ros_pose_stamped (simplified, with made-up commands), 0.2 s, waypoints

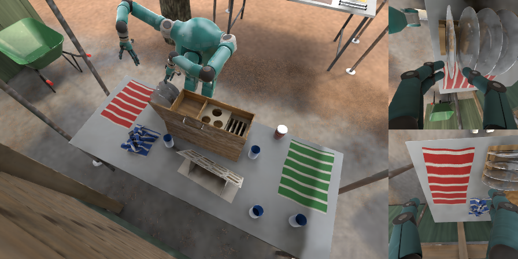R 340 -400 365, 19 -1 -98, 0 100 0, 126, tips 0 -75 146, 12 74 147, -12 74 147. L 288 -129 221, 14 -28 -95, 99 -1 15, 34, tips 0 26 146, 12 -25 147, -12 -25 147. Base. Camera 1177 551 1382, -43 -23 -87, -42 91 -3
right_pose: {position: {x: 0.3403, y: -0.4002, z: 0.3646}, orientation: {x: 0.002, y: 0.995, z: -0.003, w: 0.098}}
right_gripper: {position: 0.1261}
right_thumb: {thumb_x: 0.0000, thumb_y: -0.0749, thumb_z: 0.1456}
right_index: {index_x: 0.0115, index_y: 0.0737, index_z: 0.1467}
right_middle: {middle_x: -0.0115, middle_y: 0.0737, middle_z: 0.1467}
left_pose: {position: {x: 0.2883, y: -0.1294, z: 0.2209}, orientation: {x: 0.709, y: 0.687, z: -0.046, w: 0.151}}
left_gripper: {position: 0.0339}
left_thumb: {thumb_x: 0.0000, thumb_y: 0.0263, thumb_z: 0.1457}
left_index: {index_x: 0.0115, index_y: -0.0247, index_z: 0.1469}
left_middle: {middle_x: -0.0115, middle_y: -0.0247, middle_z: 0.1469}
base: {forward: 0.0000, left: 0.0000, turn_left: 0.000}

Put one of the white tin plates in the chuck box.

right_pose: {position: {x: 0.3404, y: -0.4002, z: 0.3646}, orientation: {x: 0.002, y: 0.995, z: -0.003, w: 0.098}}
left_pose: {position: {x: 0.2897, y: -0.1313, z: 0.2020}, orientation: {x: 0.709, y: 0.686, z: -0.044, w: 0.156}}
left_gripper: {position: 0.0340}
left_thumb: {thumb_x: 0.0000, thumb_y: 0.0266, thumb_z: 0.1458}
left_index: {index_x: 0.0115, index_y: -0.0250, index_z: 0.1470}
left_middle: {middle_x: -0.0115, middle_y: -0.0250, middle_z: 0.1470}
